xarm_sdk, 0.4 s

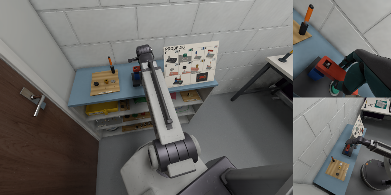R 637 -179 138, 2 -11 -99, 94 -33 6, 34, tips 16 18 122, 25 67 123, 7 67 123, -8 28 64, -17 31 56. Camera 18 134 690, 51 -29 -81, -49 -87 0
arm.set_servo_cartesian([637.2, -178.7, 138.0, 176.7, 5.5, 70.5])
arm.set_gripper_position(311)
arm.move_thumb(15.8, 18.3, 122.0)
arm.move_index(24.8, 67.2, 122.9)
arm.move_middle(6.8, 67.4, 123.1)
arm.move_ring(-8.3, 28.4, 63.8)
arm.move_little(-17.4, 31.4, 56.3)

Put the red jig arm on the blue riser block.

arm.set_servo_cartesian([638.8, -181.6, 132.1, 177.6, 5.1, 70.6])
arm.set_gripper_position(177)
arm.move_thumb(19.5, 52.4, 109.9)
arm.move_index(21.8, 49.2, 118.0)
arm.move_middle(5.6, 50.3, 116.4)
arm.move_ring(-8.2, 28.4, 63.1)
arm.move_little(-16.8, 31.6, 57.3)
